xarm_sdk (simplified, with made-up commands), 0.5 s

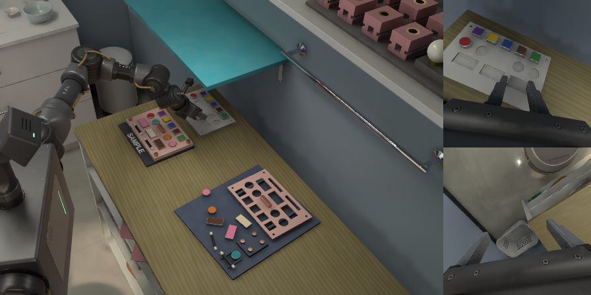R 416 -451 258, 0 0 -100, 0 100 0, 110. L 548 655 57, 54 38 -75, 58 -81 0, 38. Base. Camera 421 -803 1289, 10 71 -69, 99 -14 0
right.set_servo_cartesian([416.3, -450.5, 257.6, -180.0, 0.0, 180.0])
right.set_gripper_position(850)
left.set_servo_cartesian([548.1, 654.8, 57.3, -180.0, -41.3, 35.5])
left.set_gripper_position(295)
base.move(0.0, 0.0, 0.0)

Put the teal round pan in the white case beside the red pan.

right.set_servo_cartesian([416.5, -451.0, 256.9, -180.0, 0.0, 180.0])
left.set_servo_cartesian([556.5, 522.0, 59.7, -180.1, -41.1, 33.4])
